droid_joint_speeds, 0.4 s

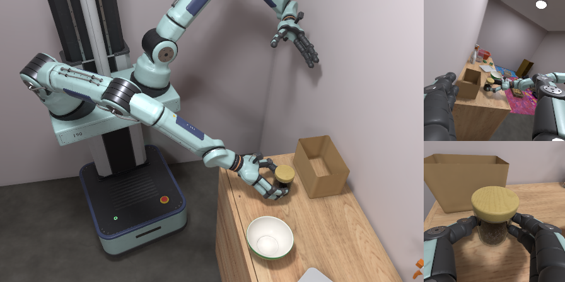R joints -32 85 8 62 143 14 -93, 695 430 49, 45 76 -47, 86 -51 0, 62, tips 0 -45 176, 15 39 178, -15 40 178. L joints 93 20 12 94 26 117 -59, 363 661 346, 88 -46 -13, -37 -82 43, 152, tips 0 92 177, 15 -90 178, -15 -90 178. Torso joints 507. Camera 1322 -177 1103, -63 32 -71, 44 90 2

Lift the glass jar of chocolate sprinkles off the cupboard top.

[-0.07, -0.17, -0.09, 0.16, 0.04, 0.01, 0.03, 0.69, 0.000, 0.000, 0.000, 0.000, 0.000, 0.000, 0.000, 0.000, 0.000, -0.22, -0.15, 0.03, 0.10, 0.00, -0.37, -0.01, 0.14, 0.000, -0.033, 0.001, 0.000, 0.035, 0.001, 0.000, 0.035, 0.001, 0.000]
